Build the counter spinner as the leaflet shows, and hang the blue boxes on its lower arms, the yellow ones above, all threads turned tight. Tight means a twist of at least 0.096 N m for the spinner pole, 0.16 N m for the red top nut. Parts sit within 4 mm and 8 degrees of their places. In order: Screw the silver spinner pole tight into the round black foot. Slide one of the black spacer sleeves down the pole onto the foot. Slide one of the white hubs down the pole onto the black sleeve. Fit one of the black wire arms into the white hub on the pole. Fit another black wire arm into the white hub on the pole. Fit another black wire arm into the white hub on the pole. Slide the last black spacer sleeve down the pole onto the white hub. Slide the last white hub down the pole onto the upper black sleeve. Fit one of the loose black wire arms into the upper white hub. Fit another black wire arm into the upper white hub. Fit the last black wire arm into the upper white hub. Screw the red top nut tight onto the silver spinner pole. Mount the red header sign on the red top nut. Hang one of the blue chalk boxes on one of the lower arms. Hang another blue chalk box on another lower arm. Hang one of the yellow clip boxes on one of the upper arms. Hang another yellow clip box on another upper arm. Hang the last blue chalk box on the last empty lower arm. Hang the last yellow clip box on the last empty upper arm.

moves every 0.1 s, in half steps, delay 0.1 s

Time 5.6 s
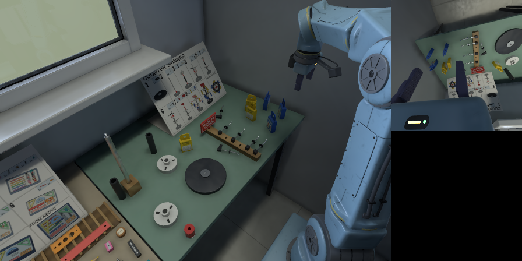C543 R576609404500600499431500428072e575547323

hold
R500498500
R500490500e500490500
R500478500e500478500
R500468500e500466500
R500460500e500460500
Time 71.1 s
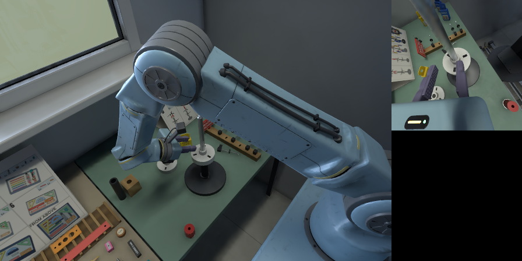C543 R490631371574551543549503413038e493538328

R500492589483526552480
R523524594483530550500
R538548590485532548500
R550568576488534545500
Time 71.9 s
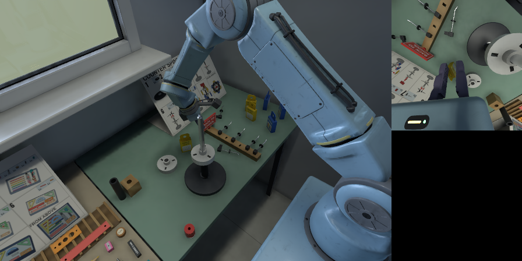C543 R500644403532594504502504400016e521533364

R563600515498532526500
R555594508501530522500
R550588503501530520500
R535568499502526516500
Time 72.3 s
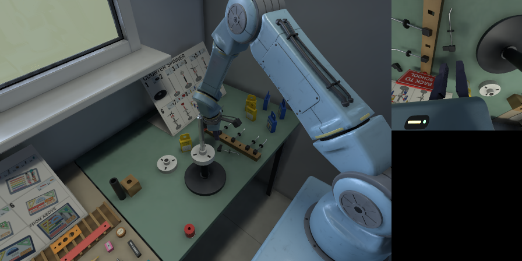C543 R513665406514599497478501403016e531542379

R525550497502520512500
R512526500503510506500
hold
hold
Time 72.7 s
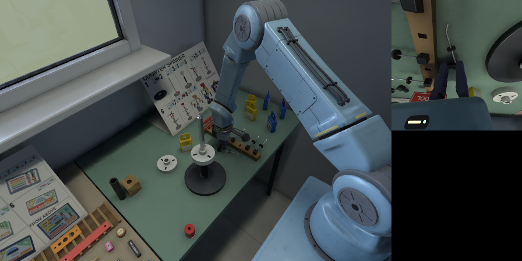C543 R519677406504600498463499407016e535549385

hold
R500520500
R500538500
R501538504
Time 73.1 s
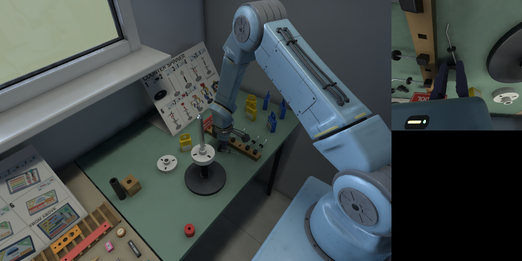C543 R519679406504600498464499407016e534552386

R503528506
R503516505
R502506502
hold
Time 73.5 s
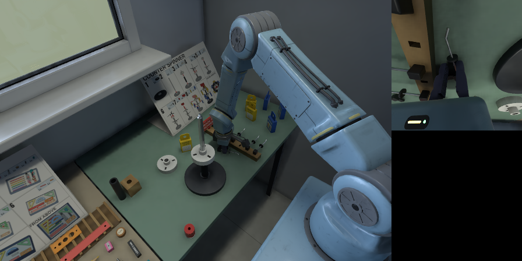C543 R519685407504600498464499407016e533556388

R500500500500498500483
hold
hold
hold
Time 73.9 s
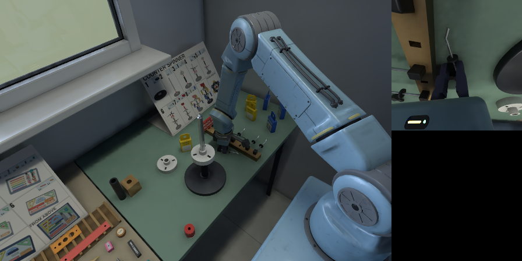C543 R519685407504600498464499407010e533556388

hold
hold
R500498500
R500490500
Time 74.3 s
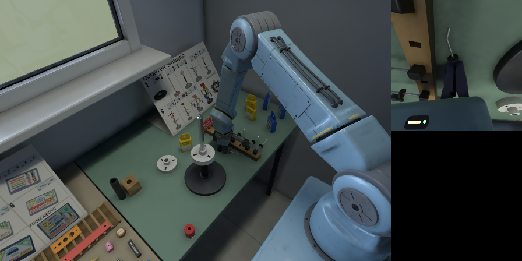C543 R519685407504600498464499407002e533556388

R500480500
R500476500
R500480500
R500488500
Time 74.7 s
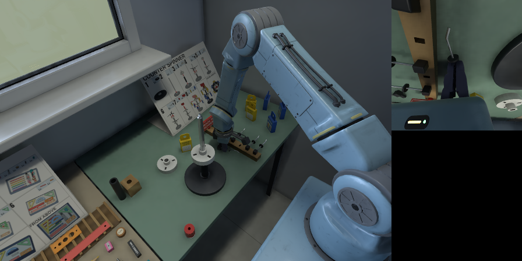C543 R519681407504600498464499407002e534553387

hold
hold
hold
R508476489486502502500
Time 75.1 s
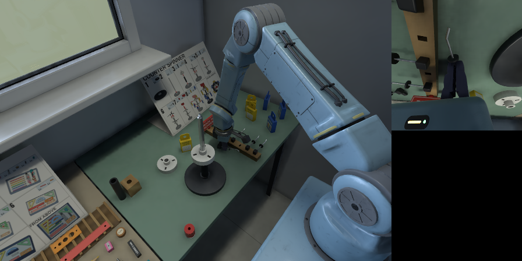C543 R519680407504600498464499407002e535552386

R515450476469504504500
R526430455454506508500
R527420435443510514500
R521416424439516520500
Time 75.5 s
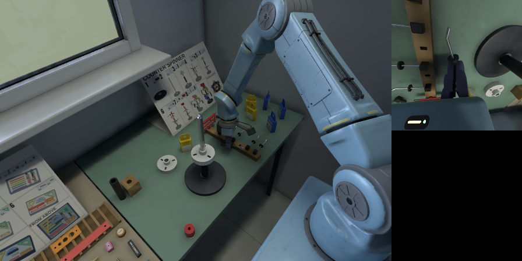C543 R524666398498595467461469413002e556546390

R509418422438520526500
R492422424441522530500
R482426429443524532500
R471430435444526537500e599542514
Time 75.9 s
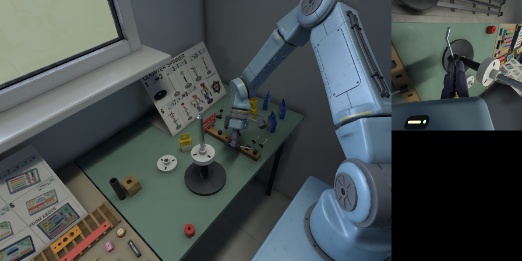C543 R524651383476574437459433438002e574545392

R460434442448526541500e595556515
R451440447452526544500e584574518
R444450454453526544500
R444464464455526546500
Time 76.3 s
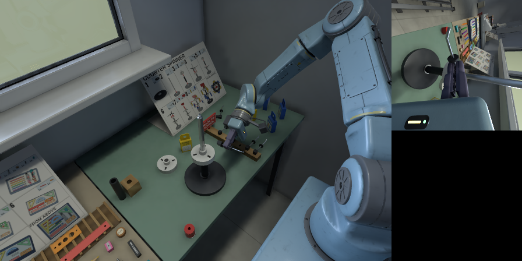C543 R513636370443529423479405479002e597562397

R448478470459524545500
R466506483474516531500
R487528494
R496522497
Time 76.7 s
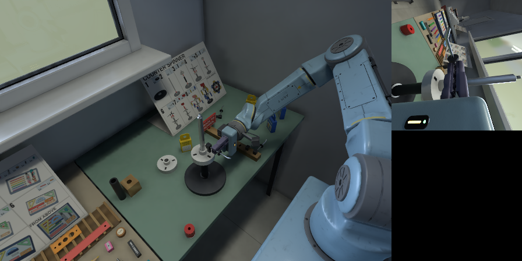C543 R505636366431500428499400500002e603584399

R498508498
hold
hold
R500510500500500502500
R502520500498498502500
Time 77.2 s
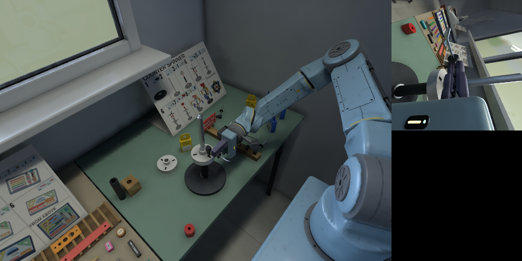C543 R505637365431500428499400500002e603586400

R502522500
R500518500
R500510500
hold
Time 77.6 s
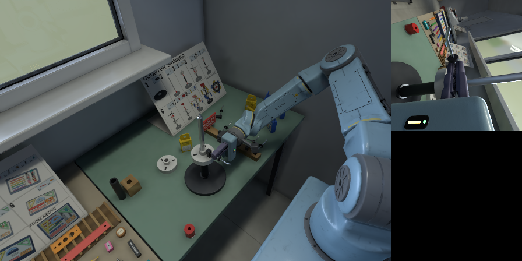C543 R505642365431499427500400501002e602589400

hold
R500512500
R500520500500500500510
R500514500
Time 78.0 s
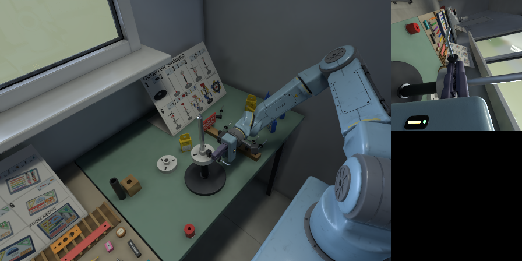C543 R505643365431499427500400501002e602590400

hold
R500502500
R500500500
R500494500
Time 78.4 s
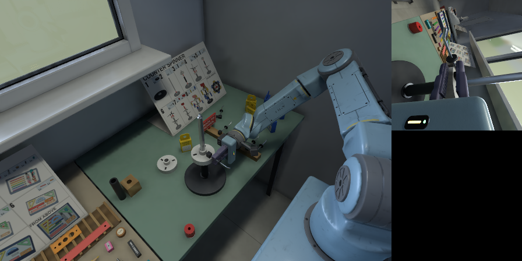C543 R505645366431499427500400501016e602591400

R500490500
hold
hold
hold
R516500518
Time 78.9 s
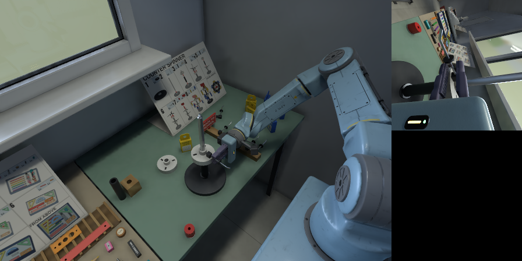C543 R505643366431499427500400501016e602590400

R533500537504500501500
R542504546516494504500
R541512550531486508500
R537520554545480512500
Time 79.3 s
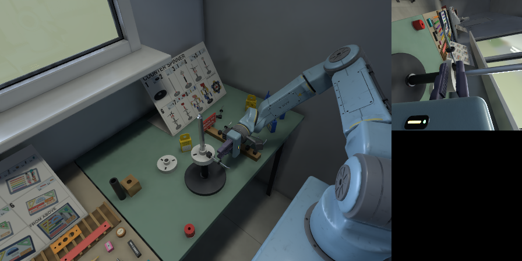C543 R511644372433502426501400496016e605588399

R533524555552476515500
R529526554556474516500
R527528554556474516511
R527530556556472518500
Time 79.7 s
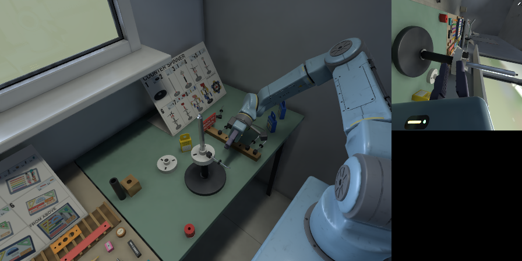C543 R519649386446528421518412456016e603582399

R526532558556472518500
R527532556554472520500
R526532558554470522500
R528532562554470522500
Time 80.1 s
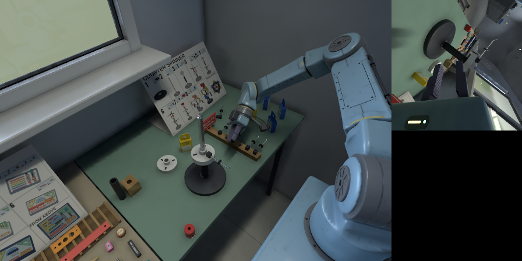C543 R525657398456553427542441431027e602580399

R528534562553472524500
R528536560553472528500
R524538558549474527500
R518536547539480524500
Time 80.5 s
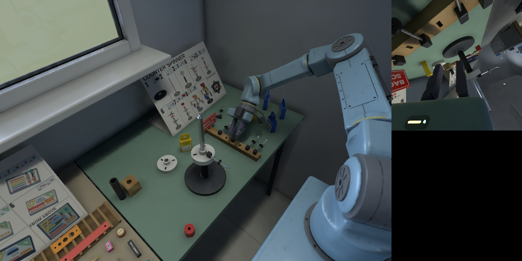C543 R531664412458571443566480427027e605582399

R511534536528486518500
R505520519515492510500
hold
hold
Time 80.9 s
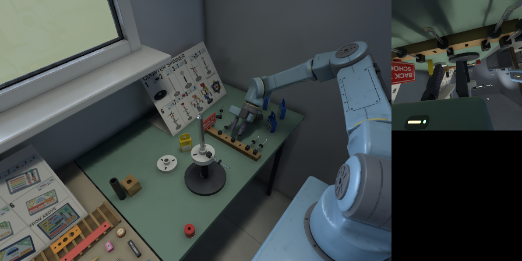C543 R533670418455575452573501432027e608586398

hold
R491520491
R482536481498502500500
R476536483
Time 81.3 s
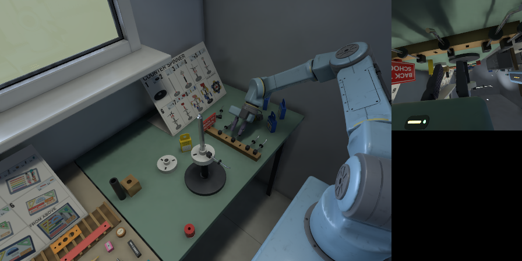C543 R533671418454575452573501432027e607587398

R477526489
R487516494e496516501
hold
hold
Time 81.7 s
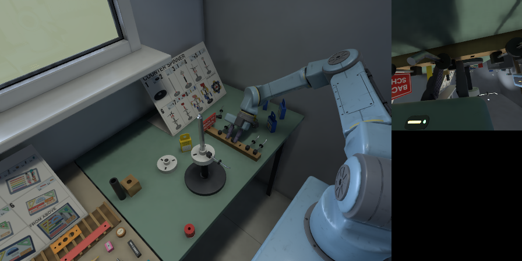C543 R528677415454575452573500431027e605592399

R498498502500500500473
hold
R500500500
hold
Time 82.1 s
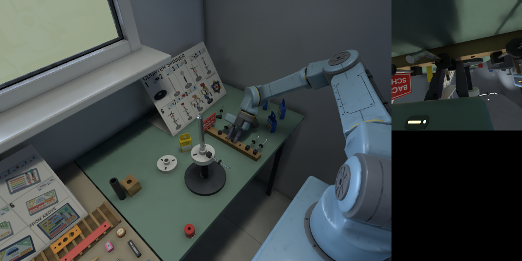C543 R528677415454575452573500431017e605592399

hold
hold
R500498500
R500486500
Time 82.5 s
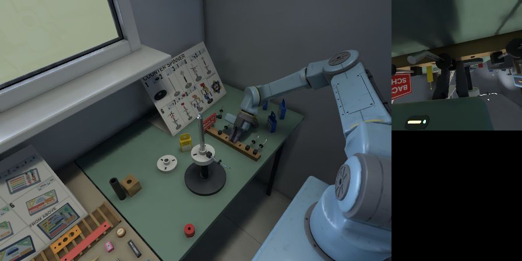C543 R528677415454575452573500431012e605592399

R500474500
R500470500
R500474500
R500484500
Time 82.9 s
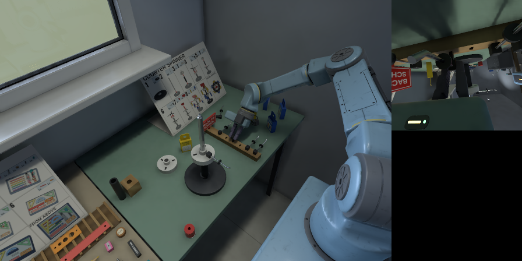C543 R528673415454575452573500431012e606589399

hold
hold
R491478489500494500500
R481454475500488500500
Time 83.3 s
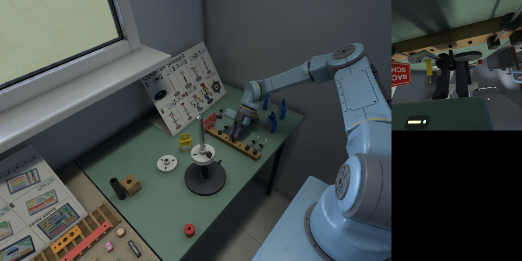C543 R528671415454575452573500431012e606587399

R464434457500478500500
R452426441498472500500
R441422431500470498500
R436424424500468498500e447446501
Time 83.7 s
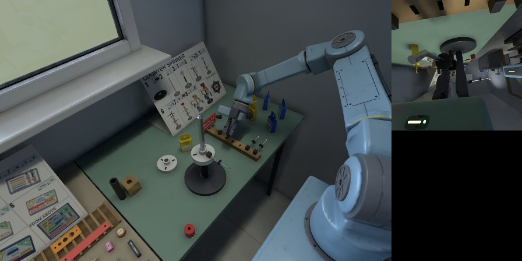C543 R521658406462575445582500443012e601577399

R434428424500468500500
R436430426500468500500
R440438435502472498500
R449454446502476500500
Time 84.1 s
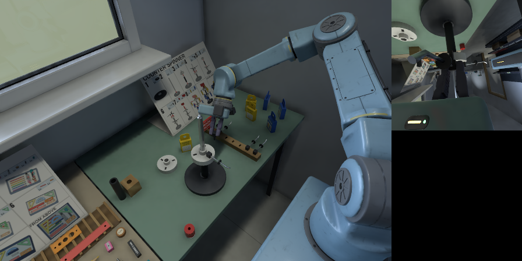C543 R507642390477575439593500464012e588565399

R468486465500486500500
R486514484500496500500
R496518497
R498506500
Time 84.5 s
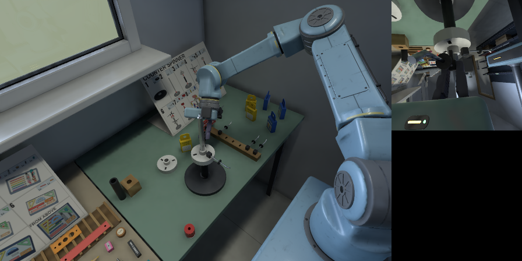C543 R500638382484576437597500475012e579562399

hold
hold
R502510502
R502520502500498502500
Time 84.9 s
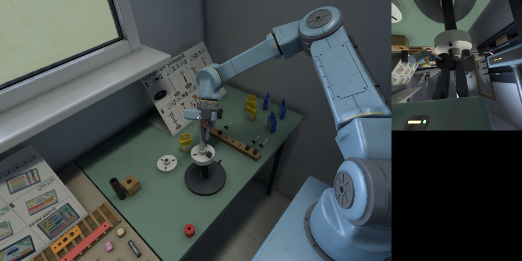C543 R500639382484576437597500475012e579563399

R500520502
R500516500
R500510500
hold
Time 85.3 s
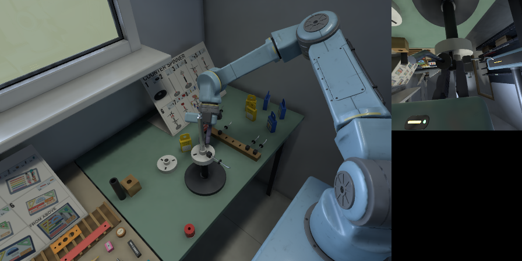C543 R500642382484576437597501476012e579565400

R500500500
hold
R500502500
R500510500
R500520500500500500513
